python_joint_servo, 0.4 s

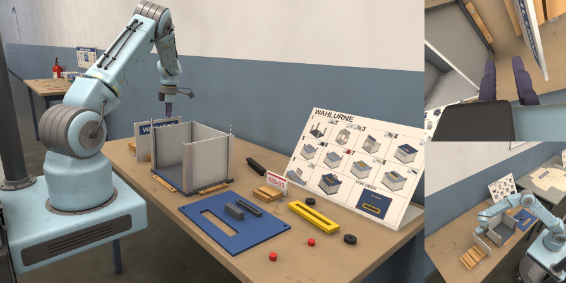R joints -23 46 25 83 -37 67 -129, 515 369 1011, -5 1 -100, 28 96 0, 22. Torso joints 588. Camera -97 -738 1297, 58 76 -31, 80 -60 1
arm.servo_j([-0.409, 0.806, 0.440, 1.447, -0.643, 1.162, -2.260])
arm.gripper.move(0.022)
torso.move(0.588)

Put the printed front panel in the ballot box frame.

arm.servo_j([-0.511, 0.858, 0.466, 1.355, -0.744, 1.204, -2.412])
